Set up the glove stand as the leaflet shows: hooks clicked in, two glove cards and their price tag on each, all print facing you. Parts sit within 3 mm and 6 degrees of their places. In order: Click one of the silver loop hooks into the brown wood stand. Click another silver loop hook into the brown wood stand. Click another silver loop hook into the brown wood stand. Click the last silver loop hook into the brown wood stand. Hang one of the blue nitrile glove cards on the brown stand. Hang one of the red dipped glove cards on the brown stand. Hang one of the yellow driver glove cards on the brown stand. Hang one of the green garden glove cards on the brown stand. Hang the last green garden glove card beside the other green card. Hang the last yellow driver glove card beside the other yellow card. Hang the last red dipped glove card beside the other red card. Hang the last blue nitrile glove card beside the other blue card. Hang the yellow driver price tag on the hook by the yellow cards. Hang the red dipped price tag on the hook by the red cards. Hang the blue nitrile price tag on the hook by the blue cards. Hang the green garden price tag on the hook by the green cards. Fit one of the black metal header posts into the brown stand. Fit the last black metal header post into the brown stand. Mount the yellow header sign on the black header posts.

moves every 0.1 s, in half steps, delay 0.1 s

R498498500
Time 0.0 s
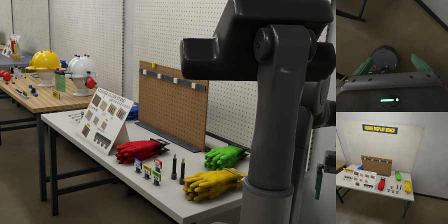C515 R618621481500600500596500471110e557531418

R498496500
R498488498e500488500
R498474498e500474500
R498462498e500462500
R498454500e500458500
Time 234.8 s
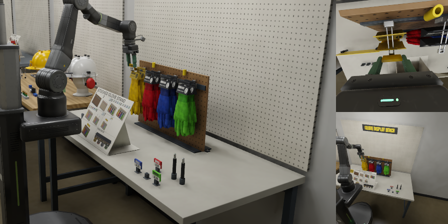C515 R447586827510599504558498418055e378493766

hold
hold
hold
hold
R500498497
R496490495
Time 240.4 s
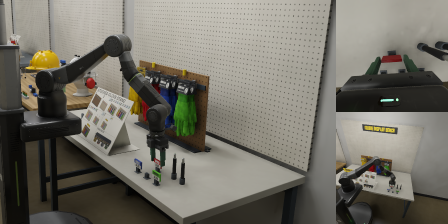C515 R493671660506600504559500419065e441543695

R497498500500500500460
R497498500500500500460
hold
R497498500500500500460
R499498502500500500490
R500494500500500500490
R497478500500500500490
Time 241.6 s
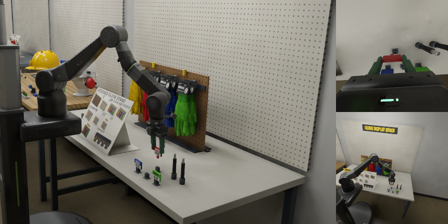C515 R492656665506600504559500419055e436533699

R478432586
R478436590
R476440592
R475440594
R477440595
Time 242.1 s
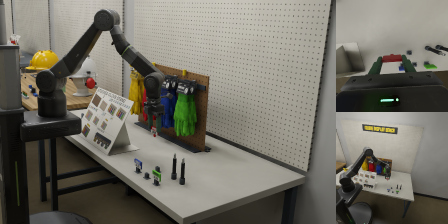C515 R487639689506600504559500419055e426515715

R478440593
R476442592
R475442594
R475440594
R475440594
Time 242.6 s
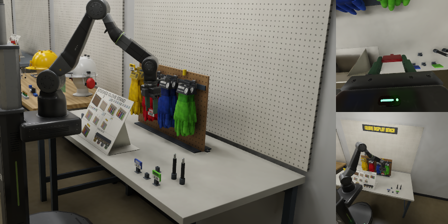C515 R482623714506600504558500419055e413503729

R476442592
R478442593
R478440593
R475440594
R475442594
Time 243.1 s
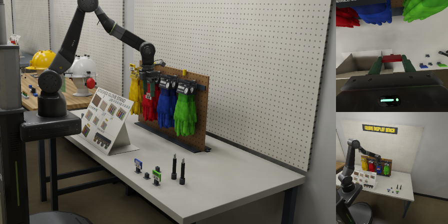C515 R477608739506600504559500419055e399495739

R475442594
R478442593
R478440593
R476442592
R476442592
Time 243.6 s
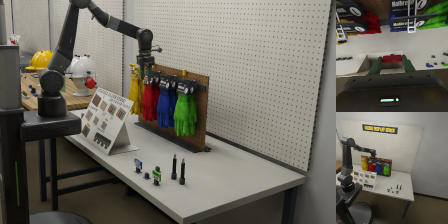C515 R471592764506600504558500419055e388491746

R480444594
R484448592
R491458586
R498472576
R509490554
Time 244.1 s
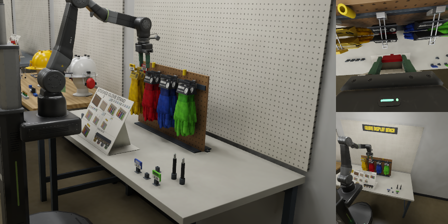C515 R468579789506600504559500419055e383491752

R515504534500502500500
R510506513
hold
hold
hold
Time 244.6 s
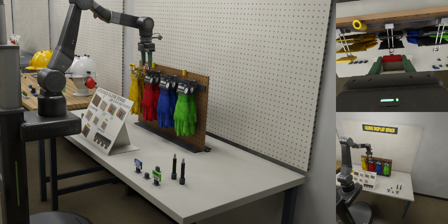C515 R471579795506600504558500418055e387493756

hold
hold
R500500497
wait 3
R497500498
R496502499
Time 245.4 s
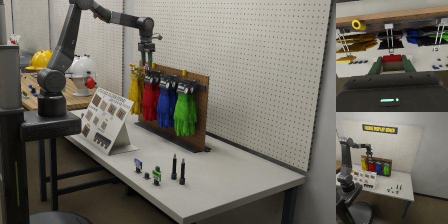C515 R471580795506600504558500418055e387493756

R496504499
R496504499
R497504498
R497506498
R497508498
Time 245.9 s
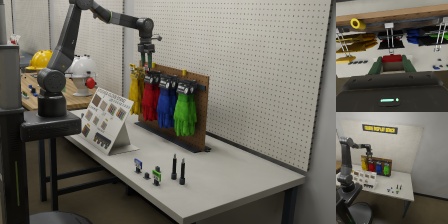C515 R470581795506600504558500418055e387493756

R498510499
R498510499
R498514499
R498498499
hold
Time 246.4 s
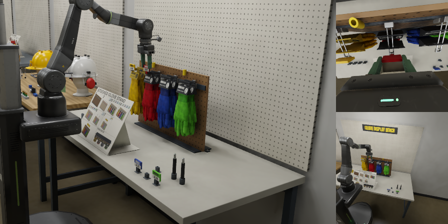C515 R470582794506600504558500418055e387493756

hold
hold
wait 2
R498492499
R498486499
R497488498
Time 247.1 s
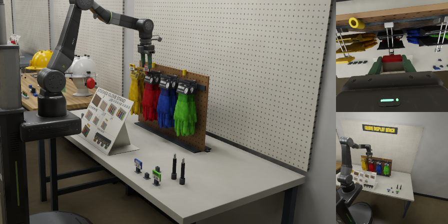C515 R470582795506600504558500418055e387493756

R497494498
hold
hold
R498498499
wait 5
R497500500
R497504500
R497506500
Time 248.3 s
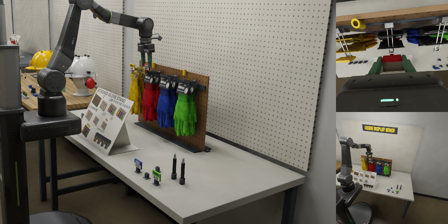C515 R470580795506600504558500418055e387493756

R497508498
R497508498
R498510499
R498510499
R498510499500500500500
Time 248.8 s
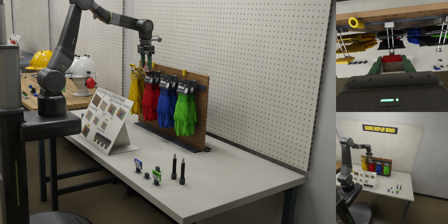C515 R470583795505600504558500418055e387493756

R498510499
R497510498
R497508498
R498506499
hold
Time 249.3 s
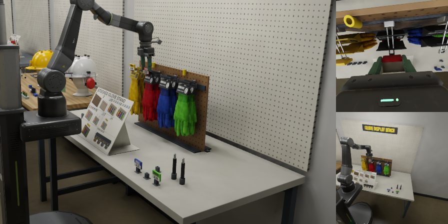C515 R470586795505600504558500418055e388494757

hold
R498500499500500500510
hold
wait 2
R497498498
R484490488
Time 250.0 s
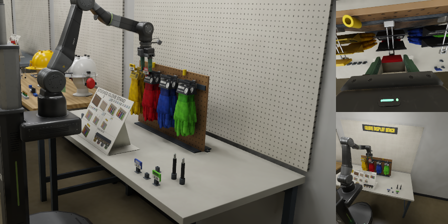C515 R470586795505600504558500418065e388494757

R472484474
R469486445
R476492418
R489500397
R497506390
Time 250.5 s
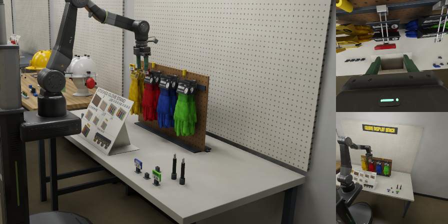C515 R465584784505600504558500418065e382490750

R504512388
R505512389
R507514390
R508518392
R510524393
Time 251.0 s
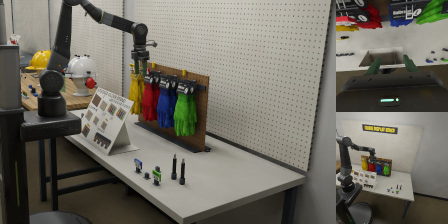C515 R465587755505600505558501419065e379488741

R510530393
R510534396
R506540398
R507548400
R504552404
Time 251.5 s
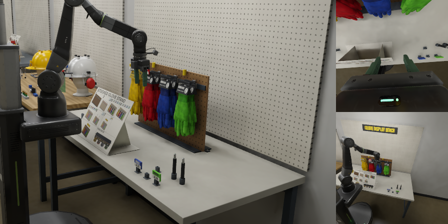C515 R467595727505600505558501418065e385490735

R505558406498502499500
R504562411
R503568415
R504572418
R505574419
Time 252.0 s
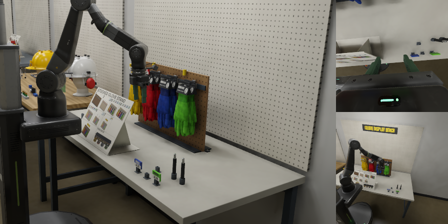C515 R468612702505600505557501418065e398495726

R504574421
R504574421
R504574421
R504576421
R503576422
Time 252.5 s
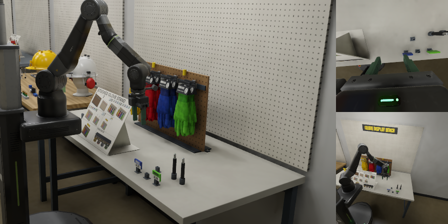C515 R469632680505600505557501418065e413505712

R505576424
R504578428
R504574441
R502566454
R500552473
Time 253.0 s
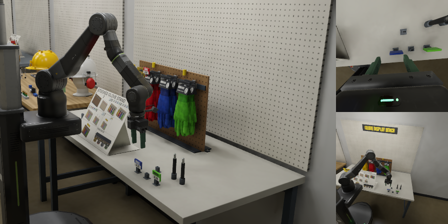C515 R470653660505600505557501418065e425521697

R498538489
R498520499
hold
hold
hold
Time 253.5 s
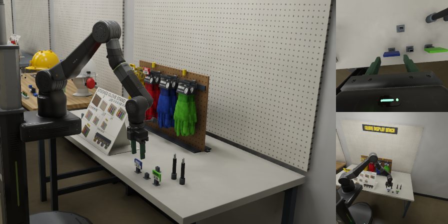C515 R471662657506600504557500418065e429528692

hold
hold
R498498503
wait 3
R499510502
R499522504
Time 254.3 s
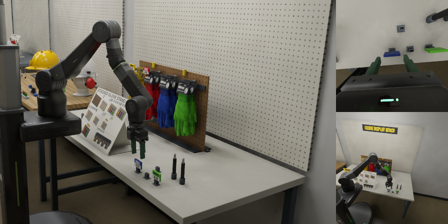C515 R471662657506600504557500418065e429527693

R499532504
R499534502
R497530500
R497520500
R500510500
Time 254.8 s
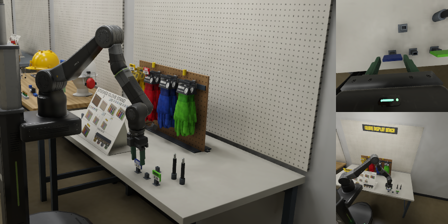C515 R471670657505600504557500418065e433533691

hold
hold
R497498500500498500460
R497498500500498500460
R499498502500500500460
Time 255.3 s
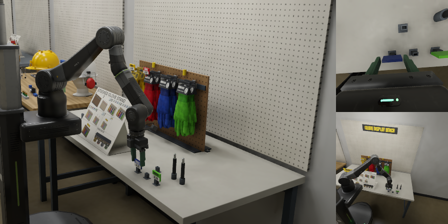C515 R471671657505600504558500419065e433534691

hold
R499498502500500500460
R497500500500500500490
R497496500500500500490
R497478500500500500490
R499456504
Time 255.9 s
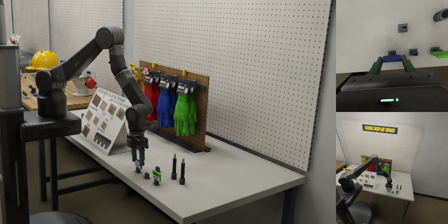C515 R471671657505600504558500418055e433534691

R501430518
R503414532
R506410552
R509416569
R510422580
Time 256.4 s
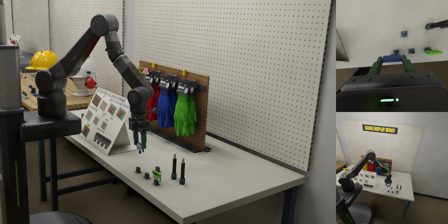C515 R472651665506600504558500418055e426521699

R511426586
R511430586
R511430586
R513430587
R512430588
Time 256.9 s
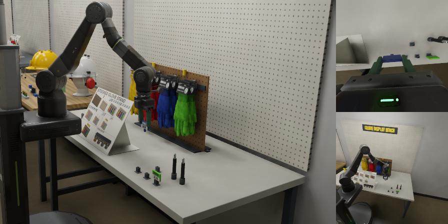C515 R476631688505600504558500418055e417507715

R512430588
R512430588
R510430587
R511432586
R513430587
